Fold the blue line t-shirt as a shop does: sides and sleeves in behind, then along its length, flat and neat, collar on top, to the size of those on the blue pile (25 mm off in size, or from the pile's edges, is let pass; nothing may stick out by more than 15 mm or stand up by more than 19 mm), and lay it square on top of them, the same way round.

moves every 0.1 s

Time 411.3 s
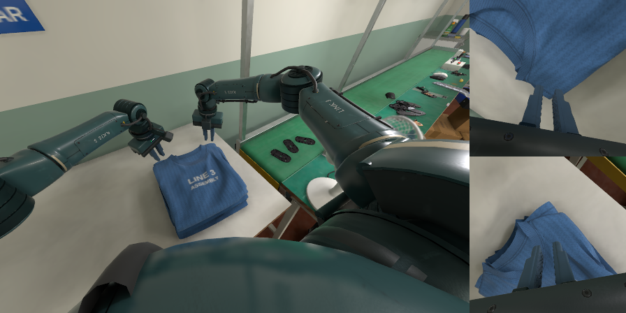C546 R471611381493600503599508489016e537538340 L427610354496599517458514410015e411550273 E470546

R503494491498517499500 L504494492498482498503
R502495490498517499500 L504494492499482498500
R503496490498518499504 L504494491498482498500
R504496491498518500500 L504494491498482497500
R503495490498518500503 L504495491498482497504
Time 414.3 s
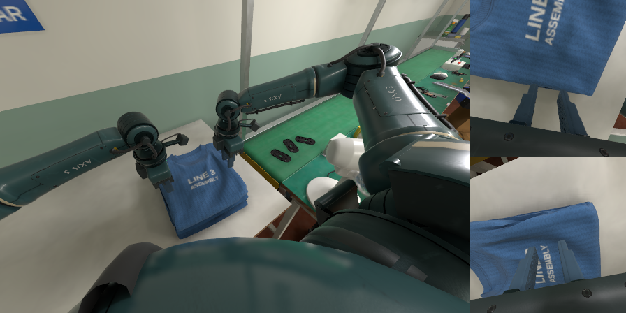C546 R493605343496600499551501414030e567528337 L449604317497600505549506413029e397552262 E470546

hold
R503507500
R505514501e501502500
R505517501
R503515501
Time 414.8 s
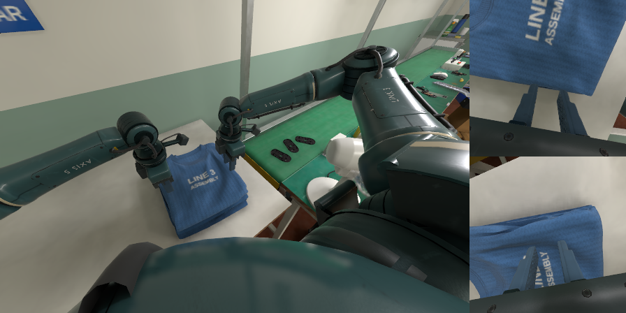C546 R495611343497600498551500414030e567529337 L449604317497600505549505413029e397552262 E470546

R504515501
R504514501
R503513500
R501512500
R500512500
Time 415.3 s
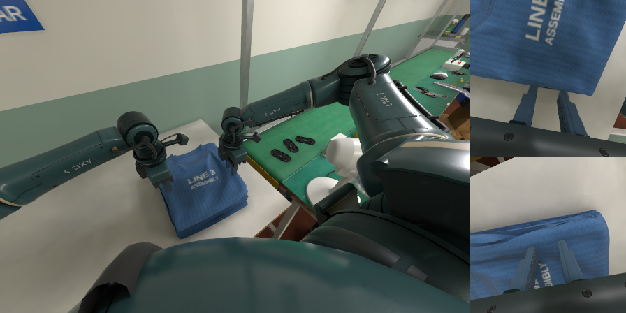C546 R496617343497600498551500414030e567532338 L449604317497600505549505413029e397552262 E470546

R500511501
R500510501
R500510500
R500510501
R500510501
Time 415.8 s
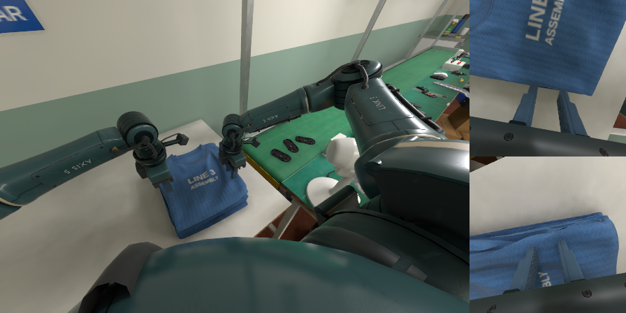C546 R496623344497600498551500414030e566535338 L449604317497600505549505413029e397552262 E470546

R500509501
R499508501
R499508501
R499507501
R499504501
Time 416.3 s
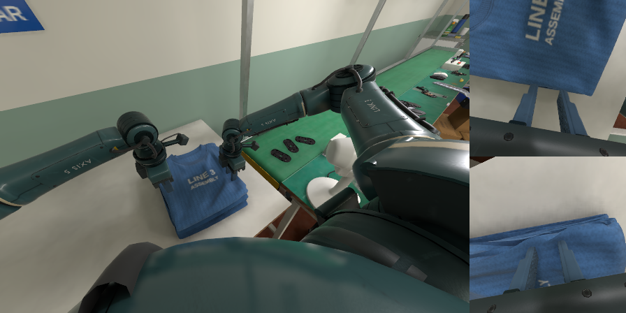C546 R496627344497600498551500414030e564537339 L449604317497600505549505413029e397552262 E470546

hold
R500502500
hold
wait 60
R500494500
R500487500
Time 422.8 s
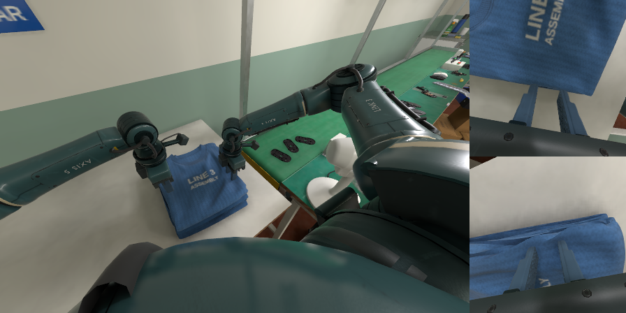C546 R496625344496600498551500414030e564537339 L449604317497600505549505413029e397552262 E470546

R500484500
R501485498
R506485488e509490497
R511487477e515490495
R514496472e516497495
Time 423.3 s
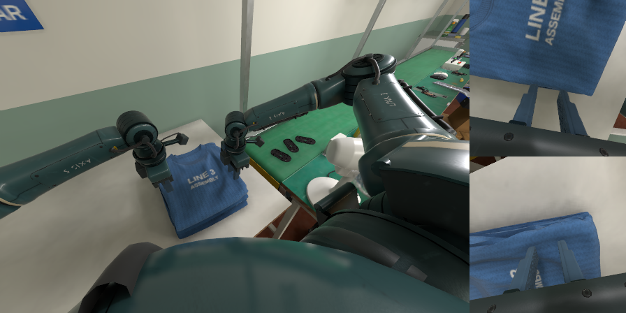C546 R499617337496600499551501414030e569532337 L449603317497600505549505413029e397552262 E470546

R514505473e513503496
R509509483e504501499
R503510493e498502501
R500510499e498505501
R500510500e497505501
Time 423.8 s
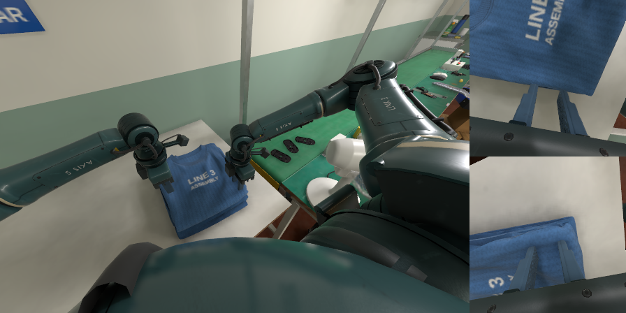C546 R502623331497600498551500414030e572534336 L449604317497600505549505413029e397552262 E470546

R500509501e497504501
R499508500
R500510500
R500509500
R500506500
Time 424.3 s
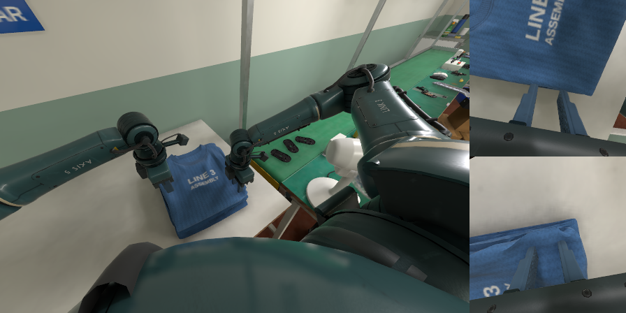C546 R502628331497600498551500414030e570536337 L449604317497600505549505413029e397553262 E470546

hold
hold
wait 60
R500494500
R500487500
R500484500
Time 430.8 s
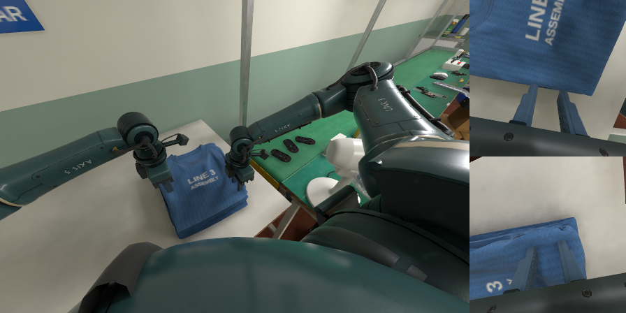C546 R502624331497600498551500414030e571535337 L449604317497600505549505413029e397553262 E470546

R499484499
R489485492
R479488485
R475496482
R476505483e470501507
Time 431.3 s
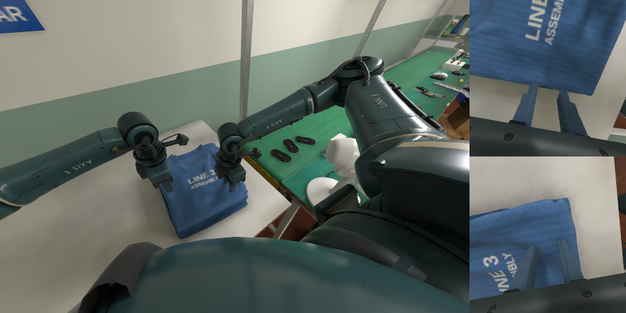C546 R494619325497600498551500414030e565533338 L449604317497600505549505413029e397553262 E470546

R485509489
R495509496
R500509500
R500509500
R500510500
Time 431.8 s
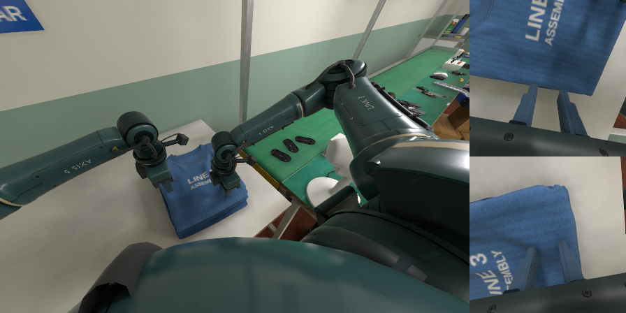C546 R491624323497600498551500414030e559535340 L449604317497600505549505413029e397552262 E470546

R500510500
R500509500
R500508500
R500505500
hold
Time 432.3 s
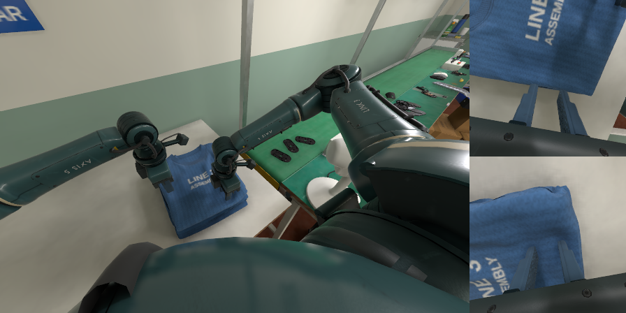C546 R491627323497600498551500414030e558538340 L449604317497600505549505413029e397552262 E470546

R500501500
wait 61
R500495500
R500489500
R500484500
R501482502
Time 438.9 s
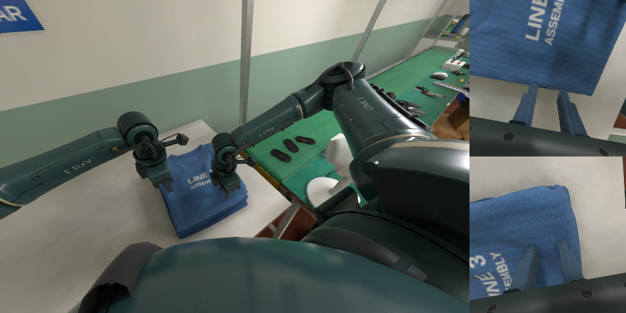C546 R491623323497600498551500414030e559536340 L449604317497600505549505413029e397552262 E470546

R507479511e514485497
R512476520
R516476526
R516478528
R511482524
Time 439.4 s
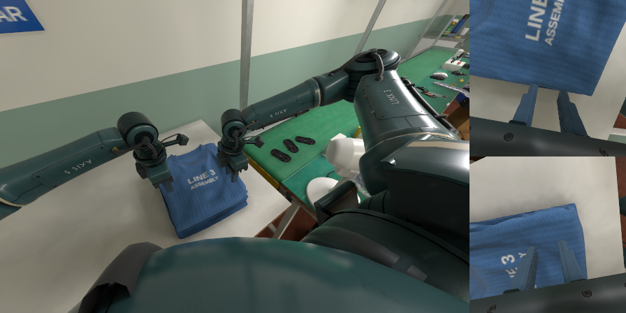C546 R497611334496600498551500414030e570530337 L449604317497600505549505413029e397553262 E470546

R504486516
R500490511
R499494507
R499497504
hold
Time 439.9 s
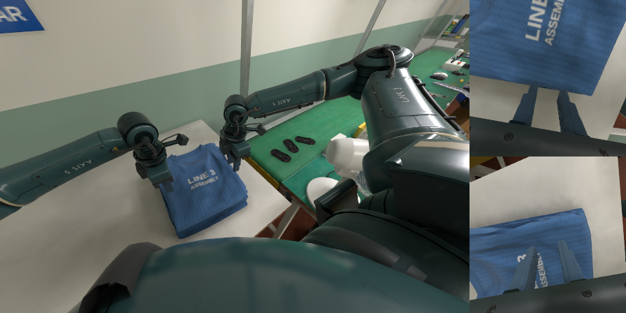C546 R498607339496600498551500414030e572528336 L449604317497600505549505413029e397553262 E470546

hold
hold
R493500513
R486500525
R483501531
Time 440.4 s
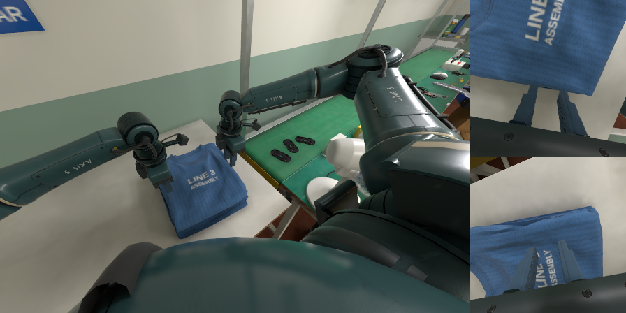C546 R494607346497600498551500414030e568528337 L449604317497600505549505413029e397553262 E470546

R483501530
R483499530
R484500527e479500504
R490500518
hold
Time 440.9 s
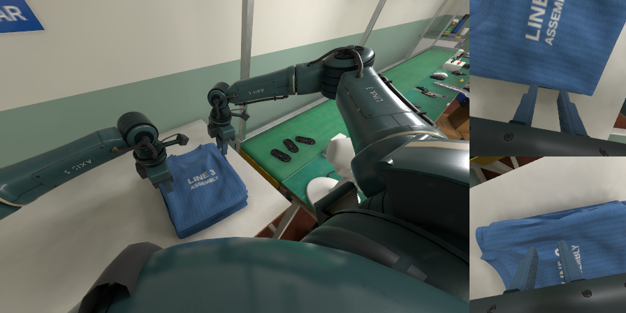C546 R487607359497600498551500414030e558529339 L449604317497600505549505413029e397552262 E470546

hold
hold
R502510500
R504519500
R506522500
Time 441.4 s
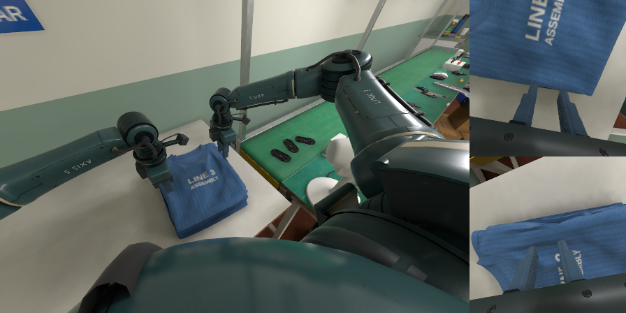C546 R488612359497600498551500414030e558531339 L449604317497600505549505413029e397552262 E470546

R505520500
R504518500
R502516500
R501514500
R501513499
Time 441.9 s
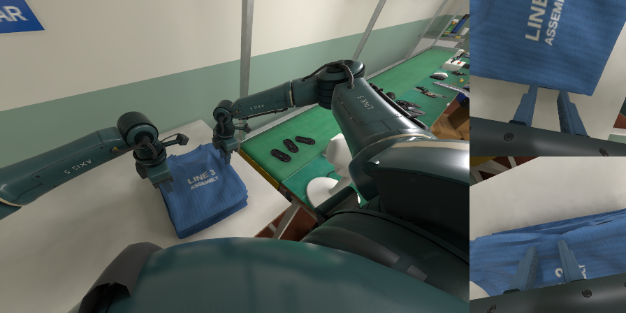C546 R489621359496600498551500414030e558535340 L449604317497600505549505413029e397553262 E470546

R500512499
R500511500
R500510500
R500509500
R500509500
